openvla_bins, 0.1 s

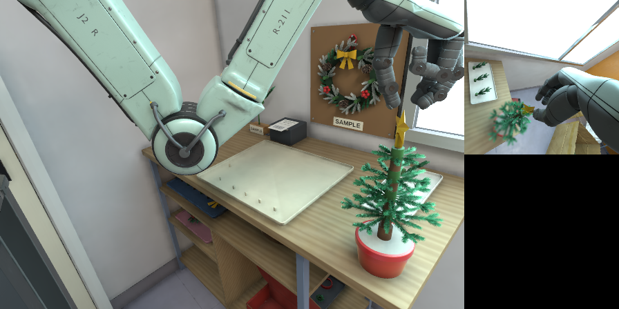R 278 -92 443, 12 90 42, 98 -5 -17, 21, tips 20 36 149, 31 76 150, 8 77 150, -13 50 71. Camera 521, -12 -89 -44

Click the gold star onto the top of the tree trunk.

125 128 113 128 128 128 90 128 125 128 128 131 128 128 131 128 128 128 129
